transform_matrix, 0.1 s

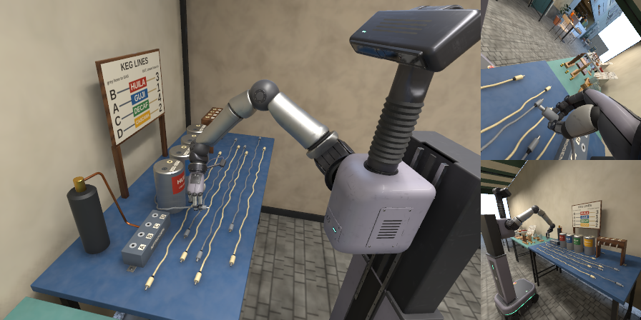R 470 -249 144, 0 4 -100, 12 99 4, 9, tips 12 28 105, 20 51 106, 5 49 106, -9 36 47. Base. Camera 409 471 726, -9 -87 -48, -100 7 5
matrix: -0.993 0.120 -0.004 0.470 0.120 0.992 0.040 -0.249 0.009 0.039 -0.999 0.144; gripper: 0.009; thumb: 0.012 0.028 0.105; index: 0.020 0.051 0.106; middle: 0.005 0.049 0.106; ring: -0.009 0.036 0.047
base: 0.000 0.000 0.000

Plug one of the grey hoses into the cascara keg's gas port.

matrix: -0.985 -0.156 -0.071 0.465 -0.158 0.987 0.023 -0.251 0.066 0.034 -0.997 0.151; gripper: 0.000; thumb: 0.015 0.046 0.098; index: 0.018 0.042 0.103; middle: 0.005 0.041 0.102; ring: -0.008 0.036 0.047
